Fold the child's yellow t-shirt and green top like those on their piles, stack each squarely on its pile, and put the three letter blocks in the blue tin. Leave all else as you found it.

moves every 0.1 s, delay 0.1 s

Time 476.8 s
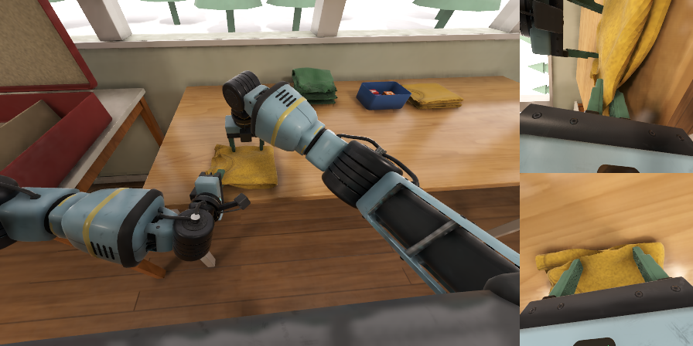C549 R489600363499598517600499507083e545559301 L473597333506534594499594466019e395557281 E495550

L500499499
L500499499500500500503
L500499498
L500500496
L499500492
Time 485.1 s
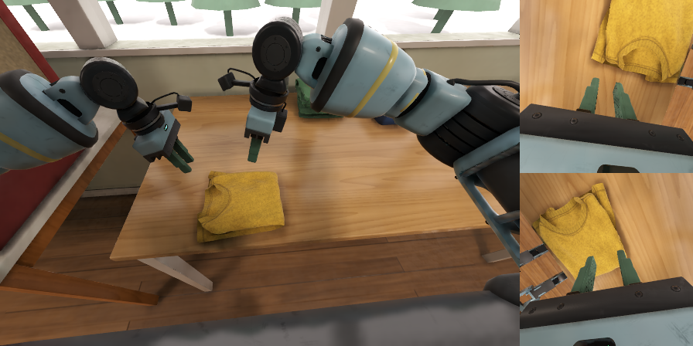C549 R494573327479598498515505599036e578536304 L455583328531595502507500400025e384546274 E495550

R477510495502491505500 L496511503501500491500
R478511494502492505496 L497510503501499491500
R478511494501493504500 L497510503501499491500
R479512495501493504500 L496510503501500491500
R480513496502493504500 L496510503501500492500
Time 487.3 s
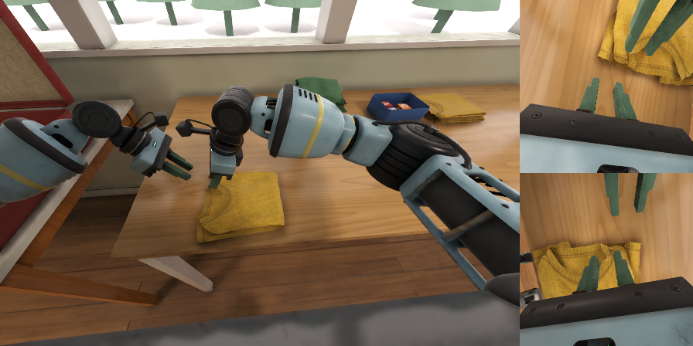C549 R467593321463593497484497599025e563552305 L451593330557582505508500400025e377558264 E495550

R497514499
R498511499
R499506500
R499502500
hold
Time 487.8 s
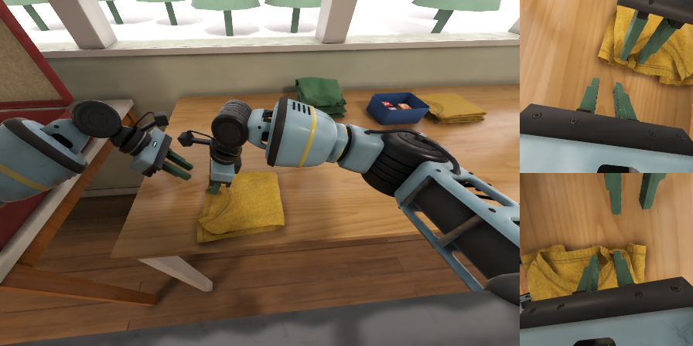C549 R466598321463593497484497599025e562554304 L451593330557582505508500400025e377558265 E495550

hold
hold
R500500501500500500490
R500500502500500500490
R500500502500500500493
R500500502500500500493
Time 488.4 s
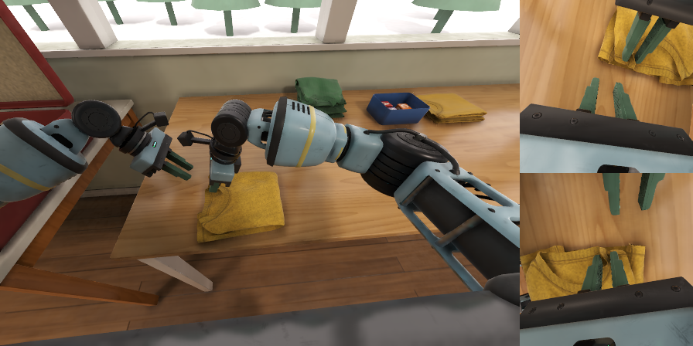C549 R466598322463593497484497599014e562554304 L451593330557582505508500400025e377558264 E495550

R500500503500500500493
hold
R500500501500500500495
hold
hold
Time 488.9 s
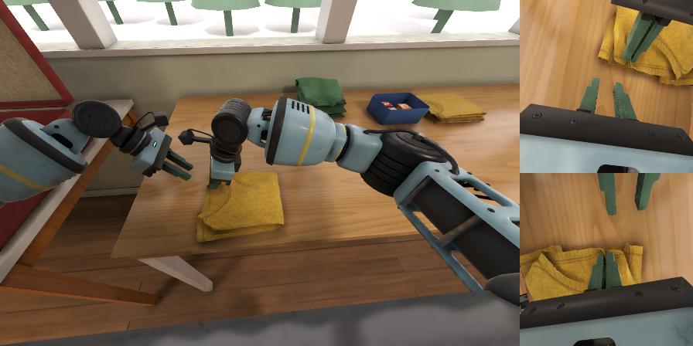C549 R466598322463593497484497599002e562554304 L451593330557582505508500400025e377558265 E495550

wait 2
R501496501
R502492501
R502490500
R503490500
R503488500e502490502
R503487500
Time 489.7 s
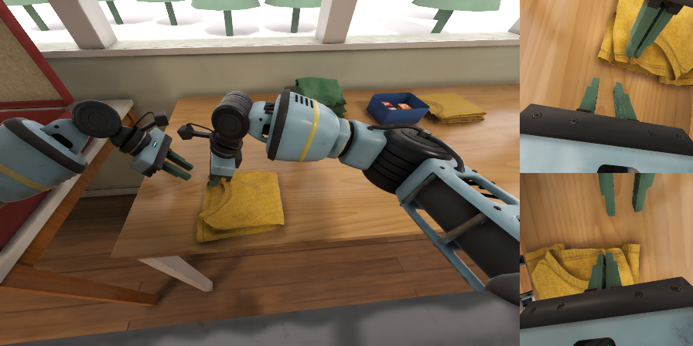C549 R468593323463593497484497599002e563551305 L451593330557582505508500400025e377558265 E495550

R503488500
R503489500
R503490501
R503491501500499500500
hold
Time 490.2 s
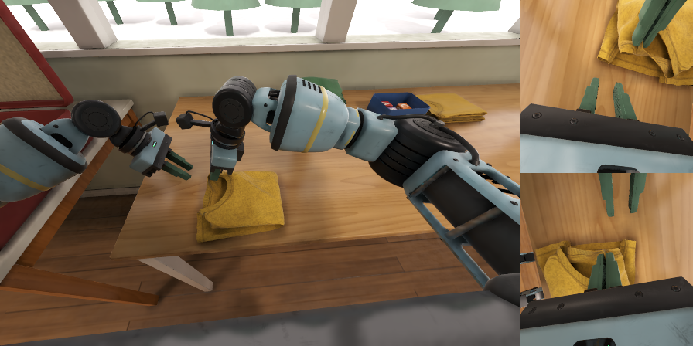C549 R469587323463593497484497599002e564548305 L451593330557582505508500400025e377558265 E495550

R500499500
hold
hold
hold
R501499500 L506501500500500499497e502498503
R501498500 L512502500
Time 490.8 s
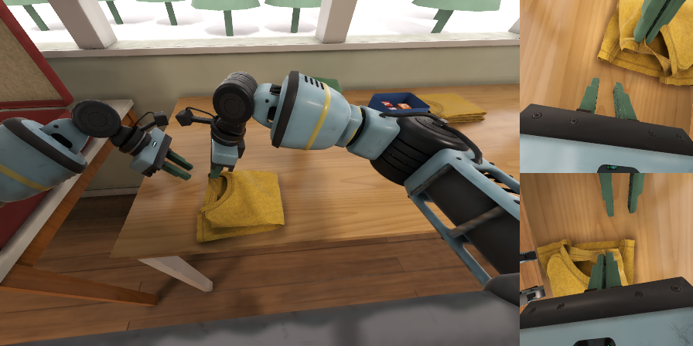C549 R469586323463593497483497599002e564548305 L452593330557582505508500400025e377558265 E495550

R502497500 L514503501
R502497500 L513504501
R501497500 L512504501
R501497500 L511504500
R502496500500501501500 L511505500
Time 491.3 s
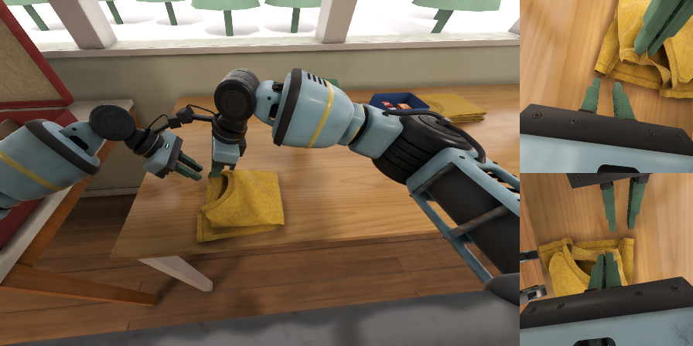C549 R470585323463593497483497599002e565547305 L459595331557582505508500400022e380559268 E495550

R502496500 L510507501500500500497
R501497500 L509508501500500500497
R501498500 L507508500
L504506500
hold
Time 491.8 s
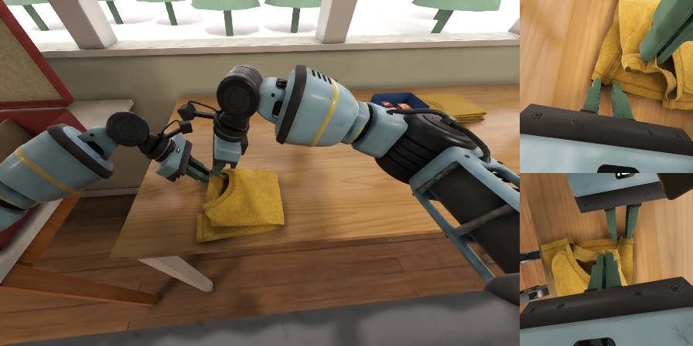C549 R471583323462592497484497599002e566547305 L464599331557582505508500400019e383561269 E495550

hold
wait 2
L501499501500500500494
L501499503500500500490
L501500504
L501500503500500500492
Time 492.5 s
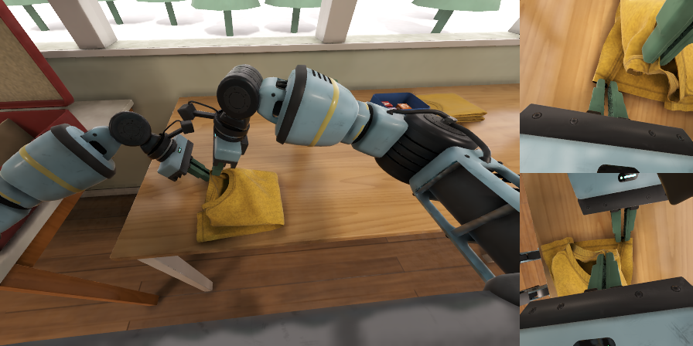C549 R471583323462592497484497599002e566547305 L464599332557582505508500400007e383561270 E495550

L500500503
L499500503
L500500502
hold
hold
